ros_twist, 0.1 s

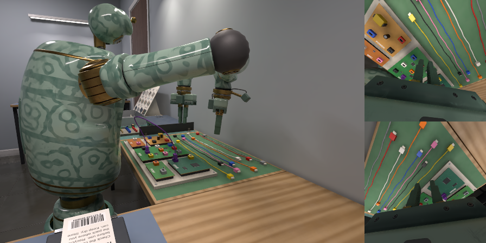R 491 -185 937, -8 5 -100, -61 -80 1, 25. L 447 31 938, -7 -6 -100, 63 -78 0, 11. Base. Camera 48 -824 1121, 41 89 -20, 91 -42 1

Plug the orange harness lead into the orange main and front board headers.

right_twist: {linear: {x: 0.118, y: -0.066, z: -0.041}, angular: {x: -0.46, y: -0.45, z: -0.76}}
right_gripper: {position: 0.025}
left_twist: {linear: {x: 0.142, y: 0.069, z: -0.033}, angular: {x: 0.54, y: -0.44, z: 0.83}}
left_gripper: {position: 0.011}
cmd_vel: {linear: {x: 0.000, y: 0.000}, angular: {z: 0.00}}
